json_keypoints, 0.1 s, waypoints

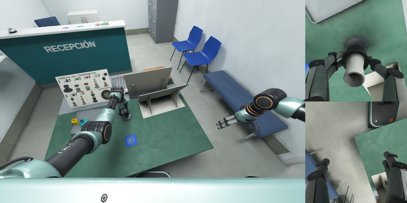R 382 -448 288, 0 0 -100, 0 100 0, 126, tips 0 -75 146, 12 74 147, -12 74 147. L 605 232 89, -1 0 -100, 97 -24 -1, 51, tips 0 34 145, 12 -34 146, -12 -34 147. Base. Head 0 52. Camera 130 -2 834, 61 0 -79, 0 -100 0
{"right": {"points": [382.6, -448.3, 407.7, 382.2, -521.2, 287.6, 382.2, -375.1, 287.8], "thumb": [0.0, -74.9, 145.6], "index": [11.5, 73.6, 146.7], "middle": [-11.5, 73.6, 146.7]}, "left": {"points": [606.3, 231.9, 208.7, 639.0, 222.9, 88.3, 570.6, 240.2, 89.1], "thumb": [0.0, 33.6, 145.0], "index": [11.5, -34.2, 146.3], "middle": [-11.5, -34.0, 146.5]}, "base": [0.0, 0.0, 0.000], "head": [-0.001, 0.908]}

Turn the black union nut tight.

{"right": {"points": [382.2, -448.3, 407.9, 381.9, -521.3, 287.8, 381.9, -375.2, 287.9]}, "left": {"points": [605.4, 232.0, 208.7, 631.1, 224.9, 88.4, 577.2, 238.5, 89.0], "thumb": [0.0, 0.0, 132.1], "index": [11.5, -7.3, 139.3], "middle": [-11.5, -6.0, 138.5]}, "base": [-0.2, 0.3, 0.000]}
